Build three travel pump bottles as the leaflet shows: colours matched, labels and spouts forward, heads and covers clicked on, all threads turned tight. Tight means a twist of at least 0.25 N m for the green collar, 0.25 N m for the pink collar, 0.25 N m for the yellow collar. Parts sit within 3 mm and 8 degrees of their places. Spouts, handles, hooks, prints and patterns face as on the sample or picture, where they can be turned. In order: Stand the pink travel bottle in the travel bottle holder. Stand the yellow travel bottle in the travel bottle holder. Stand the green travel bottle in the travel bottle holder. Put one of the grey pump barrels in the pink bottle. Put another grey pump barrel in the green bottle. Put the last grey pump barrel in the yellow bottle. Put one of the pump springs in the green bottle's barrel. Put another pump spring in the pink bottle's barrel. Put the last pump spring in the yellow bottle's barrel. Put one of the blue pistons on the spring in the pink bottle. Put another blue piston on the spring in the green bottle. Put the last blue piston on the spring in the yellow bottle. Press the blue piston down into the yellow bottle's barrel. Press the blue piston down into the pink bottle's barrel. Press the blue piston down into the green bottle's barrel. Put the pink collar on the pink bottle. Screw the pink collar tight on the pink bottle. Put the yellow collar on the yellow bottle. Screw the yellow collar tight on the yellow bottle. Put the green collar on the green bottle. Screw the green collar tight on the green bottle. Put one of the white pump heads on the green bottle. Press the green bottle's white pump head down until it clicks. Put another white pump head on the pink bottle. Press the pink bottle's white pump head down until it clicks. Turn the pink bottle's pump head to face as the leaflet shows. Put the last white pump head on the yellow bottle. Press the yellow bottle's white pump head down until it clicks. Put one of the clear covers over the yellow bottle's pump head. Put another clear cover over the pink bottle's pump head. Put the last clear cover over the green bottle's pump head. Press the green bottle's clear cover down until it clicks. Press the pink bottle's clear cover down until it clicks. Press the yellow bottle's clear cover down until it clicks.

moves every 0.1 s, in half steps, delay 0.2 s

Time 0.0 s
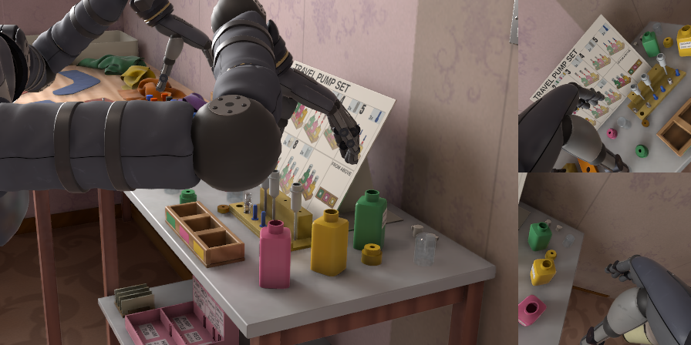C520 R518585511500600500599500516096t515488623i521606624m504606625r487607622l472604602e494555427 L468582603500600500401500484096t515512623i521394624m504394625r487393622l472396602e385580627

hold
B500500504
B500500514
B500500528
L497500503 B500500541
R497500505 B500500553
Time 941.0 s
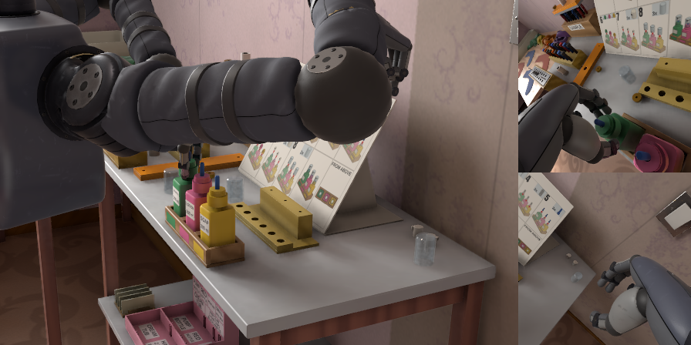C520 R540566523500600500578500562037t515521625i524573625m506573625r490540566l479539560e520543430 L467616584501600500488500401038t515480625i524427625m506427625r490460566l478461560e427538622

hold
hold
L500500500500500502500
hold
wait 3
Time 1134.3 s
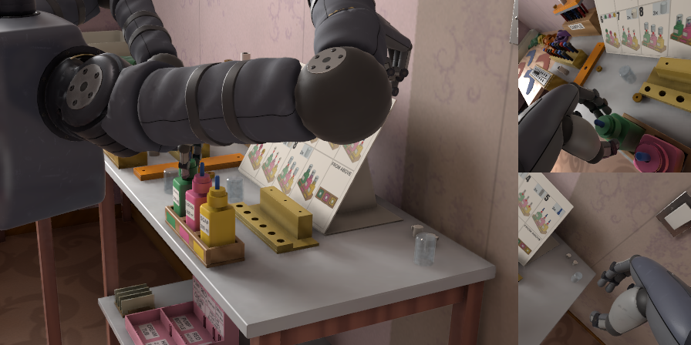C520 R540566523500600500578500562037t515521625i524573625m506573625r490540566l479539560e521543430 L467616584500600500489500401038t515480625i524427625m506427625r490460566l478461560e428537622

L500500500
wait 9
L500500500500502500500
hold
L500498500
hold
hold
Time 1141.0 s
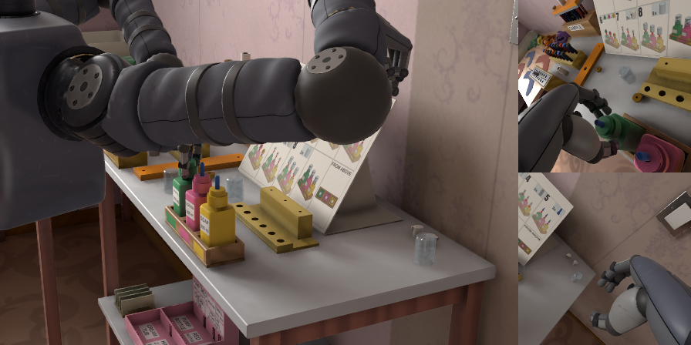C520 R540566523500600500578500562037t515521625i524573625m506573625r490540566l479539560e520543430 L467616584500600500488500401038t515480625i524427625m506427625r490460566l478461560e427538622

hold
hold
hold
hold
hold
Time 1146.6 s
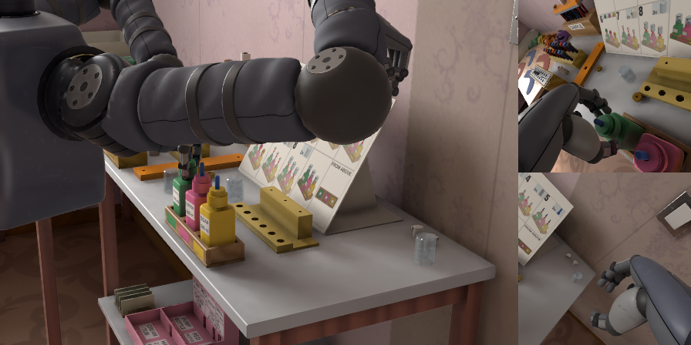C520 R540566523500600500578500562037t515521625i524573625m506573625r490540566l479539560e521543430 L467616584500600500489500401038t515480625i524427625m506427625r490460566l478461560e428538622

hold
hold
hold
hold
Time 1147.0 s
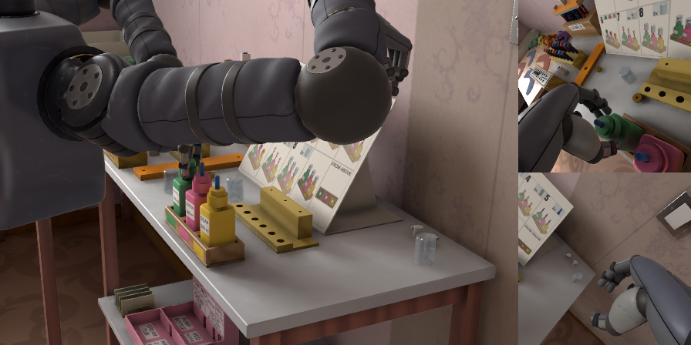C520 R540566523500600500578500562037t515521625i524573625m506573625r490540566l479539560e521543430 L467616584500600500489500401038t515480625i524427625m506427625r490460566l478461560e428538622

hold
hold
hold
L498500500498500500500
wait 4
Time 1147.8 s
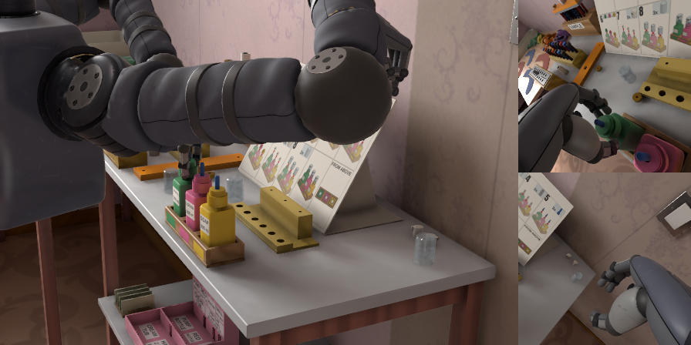C520 R540566523500600500578500562037t515521625i524573625m506573625r490540566l479539560e521543430 L467616584500600500489500401038t515480625i524427625m506427625r490460566l478461560e427538622

hold
hold
L500498500500502500500
hold
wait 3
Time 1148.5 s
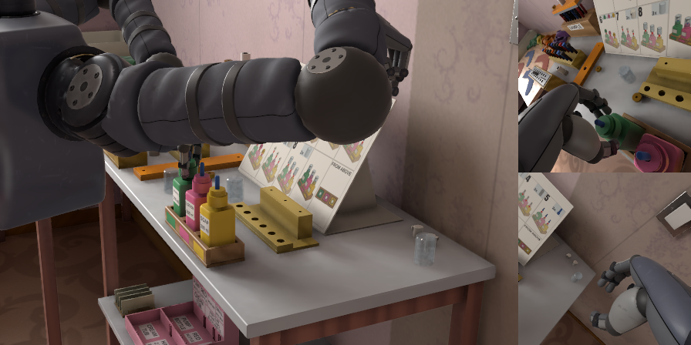C520 R540566523500600500578500562037t515521625i524573625m506573625r490540566l479539560e521543430 L467616584500600500488500401038t515480625i524427625m506427625r490460566l478461560e427538622

hold
L500502500502498501500
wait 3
L500500500
hold
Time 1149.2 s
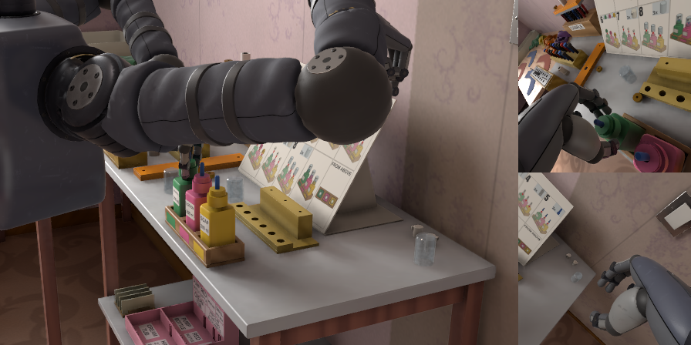C520 R540566523500600500578500562037t515521625i524573625m506573625r490540566l479539560e521543430 L467616584499600501489501401038t515480625i524427625m506427625r490460566l478461560e428538622

hold
hold
hold
hold
L500498500500500498500
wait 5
L498500500
L498500500498500500500
hold
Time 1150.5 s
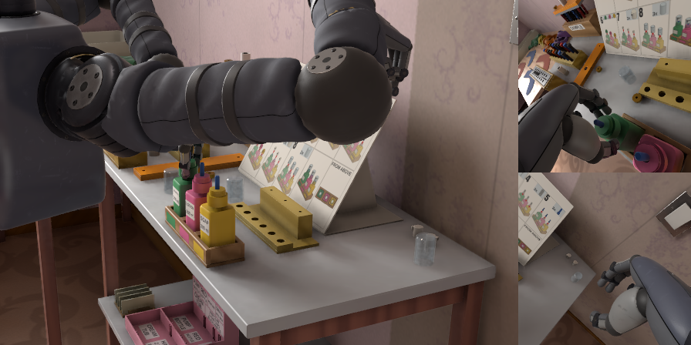C520 R540566523500600500578500562037t515521625i524573625m506573625r490540566l479539560e521543430 L467616584500600500489500401038t515480625i524427625m506427625r490460566l478461560e428538622

hold
hold
hold
L498500500
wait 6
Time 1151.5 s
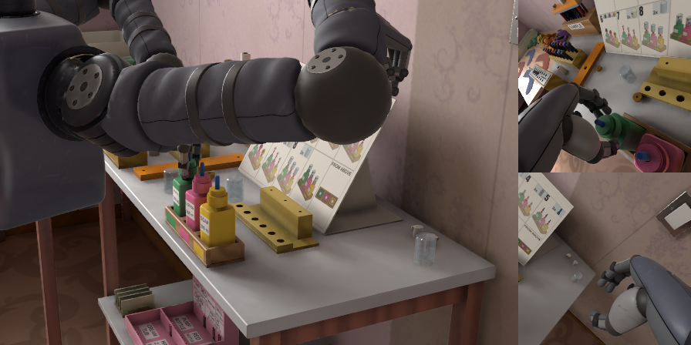C520 R540566523500600500578500562037t515521625i524573625m506573625r490540566l479539560e521543430 L467616584500600500489500401038t515480625i524427625m506427625r490460566l478461560e427538622

L502500501502500500500
hold
L500500500
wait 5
L500500498
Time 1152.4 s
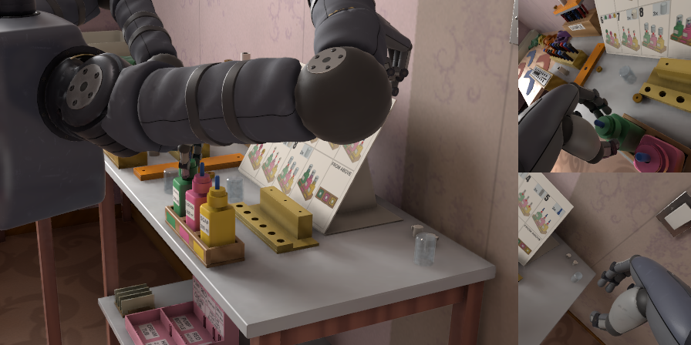C520 R540566523500600500578500562037t515521625i524573625m506573625r490540566l479539560e521543430 L467616584500600500489500401038t515480625i524427625m506427625r490460566l478461560e428538622

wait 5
L498500500499500502500
hold
hold
L500500500
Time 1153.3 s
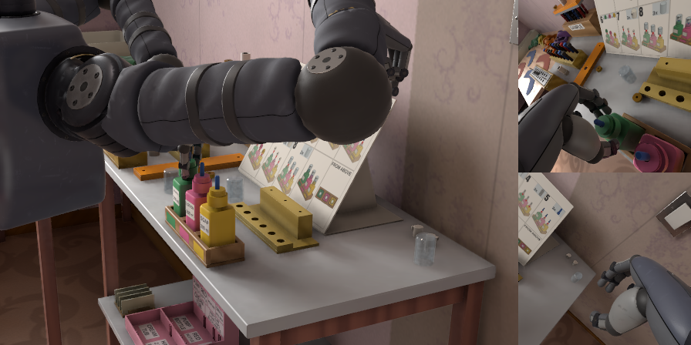C520 R540566523500600500578500562037t515521625i524573625m506573625r490540566l479539560e521543430 L467616584499600500489500401038t515480625i524427625m506427625r490460566l478461560e428538622

hold
hold
hold
hold
L500500500500500498500
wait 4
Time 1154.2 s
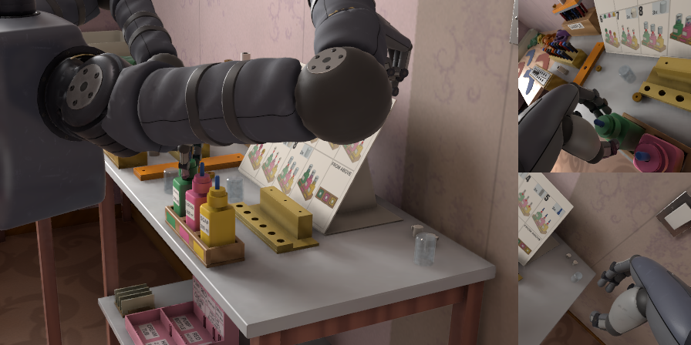C520 R540566523500600500578500562037t515521625i524573625m506573625r490540566l479539560e521543430 L467616584500600499489499401038t515480625i524427625m506427625r490460566l478461560e427538622

L500500500502502500500
L500498502
hold
L500500500500498498500
hold
L500500500500500500500
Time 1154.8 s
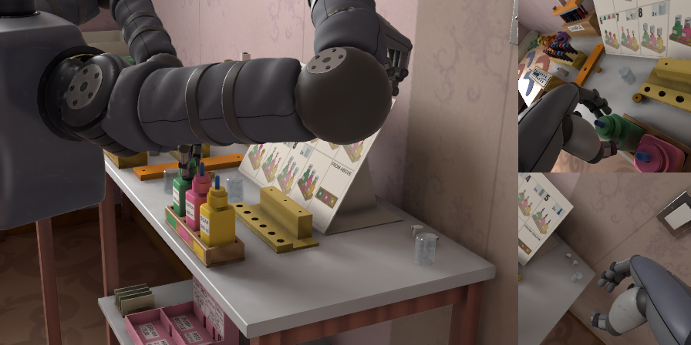C520 R540566523500600500578500562037t515521625i524573625m506573625r490540566l479539560e521543430 L467616584500600500488500401038t515480625i524427625m506427625r490460566l478461560e427538622

hold
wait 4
L500500498
hold
hold
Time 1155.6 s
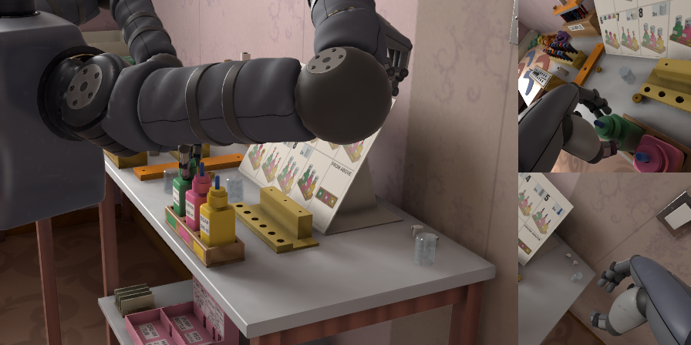C520 R540566523500600500578500562037t515521625i524573625m506573625r490540566l479539560e521543430 L467616584501600500488500401038t515480625i524427625m506427625r490460566l478461560e428538622

L498500500
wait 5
L500500500499500502500
L500500500499498502500
hold
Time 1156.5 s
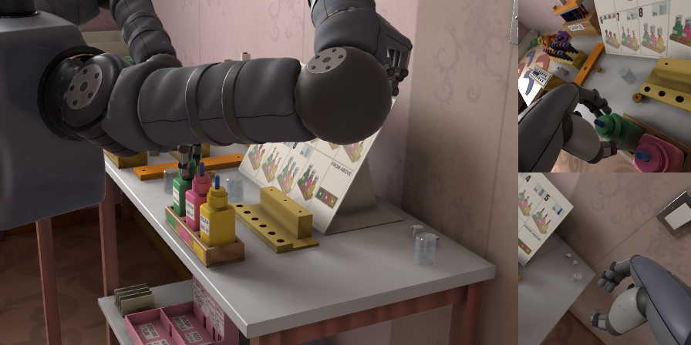C520 R540566523500600500578500562037t515521625i524573625m506573625r490540566l479539560e521543430 L467616584500600500488500401038t515480625i524427625m506427625r490460566l478461560e428538622

hold
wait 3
L500500502502502500500
hold
hold
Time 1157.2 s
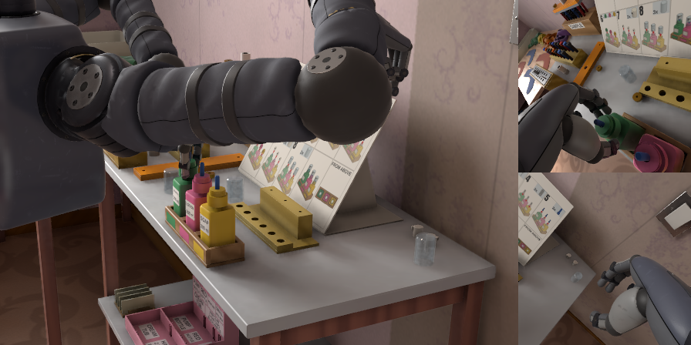C520 R540566523500600500578500562037t515521625i524573625m506573625r490540566l479539560e521543430 L467616584500600500489500401038t515480625i524427625m506427625r490460566l478461560e428538622

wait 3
L500498498
L498498499498500499500
hold
L500500500
hold
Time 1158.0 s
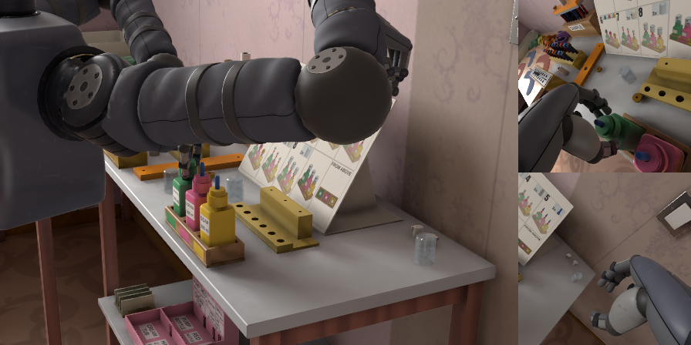C520 R541566523500600500578500562037t515521625i524573625m506573625r490540566l479539560e521543430 L467616584500600500488500401038t515480625i524427625m506427625r490460566l478461560e427538622

hold
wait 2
L498500500502498501500
L500502500
hold
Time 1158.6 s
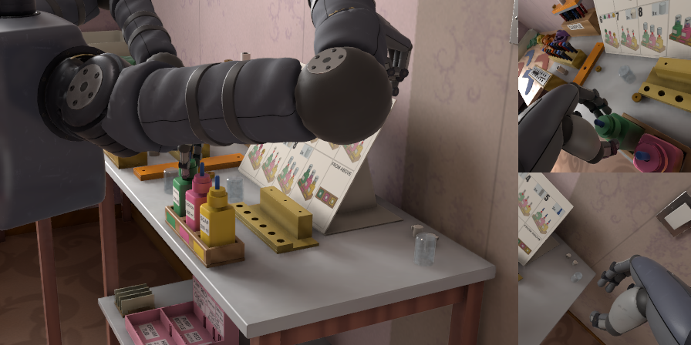C520 R540566523500600500578500562037t515521625i524573625m506573625r490540566l479539560e520543430 L467616584500600499488499401038t515480625i524427625m506427625r490460566l478461560e427538622

L500500500
hold
hold
hold
hold
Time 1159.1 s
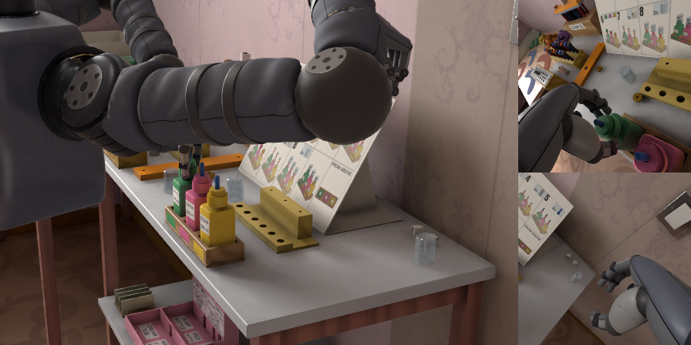C520 R540566523500600500578500562037t515521625i524573625m506573625r490540566l479539560e521543430 L467616584500600500489500401038t515480625i524427625m506427625r490460566l478461560e428538622

hold
L499500502498502499500
hold
hold
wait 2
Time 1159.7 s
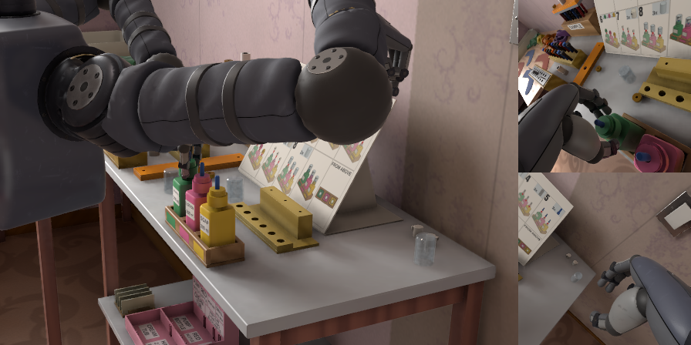C520 R540566523500600500578500562037t515521625i524573625m506573625r490540566l479539560e521543430 L467616584500600499488499401038t515480625i524427625m506427625r490460566l478461560e427538623

hold
hold
L500500498
L500500498502498501500
hold
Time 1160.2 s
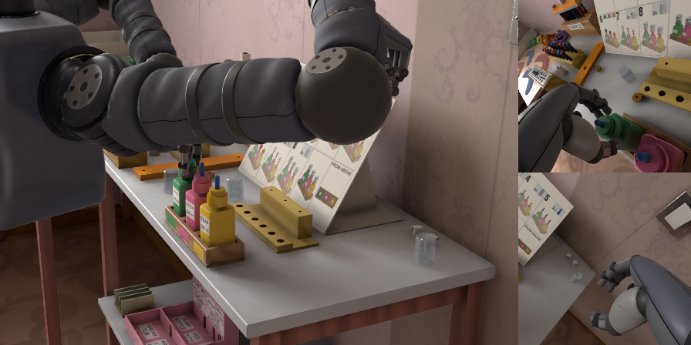C520 R540566523500600500578500562037t515521625i524573625m506573625r490540566l479539560e520543430 L467616584500600499488499401038t515480625i524427625m506427625r490460566l478461560e427538623

hold
L500500500
hold
hold
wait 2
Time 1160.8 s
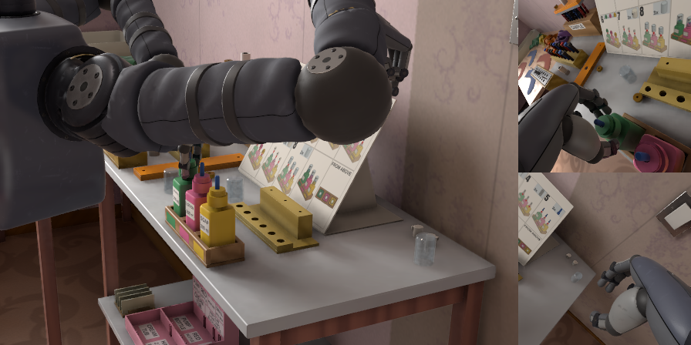C520 R540566523500600500578500562037t515521625i524573625m506573625r490540566l479539560e521543430 L467616584500600500489500401038t515480625i524427625m506427625r490460566l478461560e428538622

L500498500500502498500
hold
hold
hold
hold
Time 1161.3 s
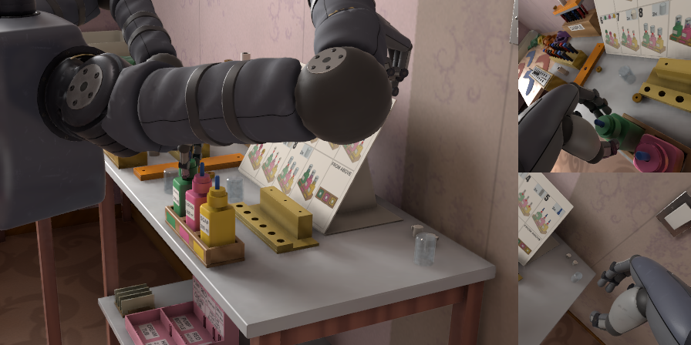C520 R540566523500600500578500562037t515521625i524573625m506573625r490540566l479539560e521543430 L467616584500600500488500401038t515480625i524427625m506427625r490460566l478461560e428538622

L500500500498500500500
hold
L500502502
hold
hold
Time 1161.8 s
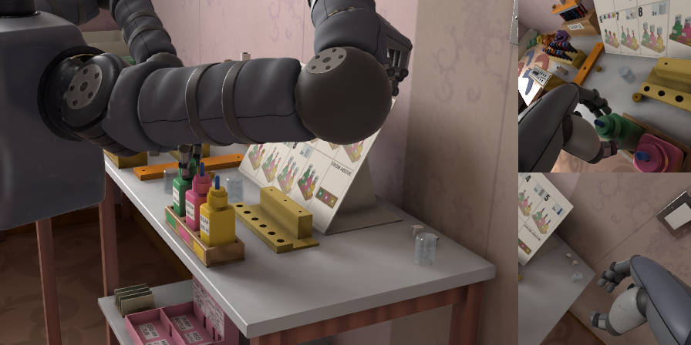C520 R540566523500600500578500562037t515521625i524573625m506573625r490540566l479539560e521543430 L467616584500600499488499401038t515480625i524427625m506427625r490460566l478461560e427538623

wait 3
L498500499
L498498499500498502500
hold
hold
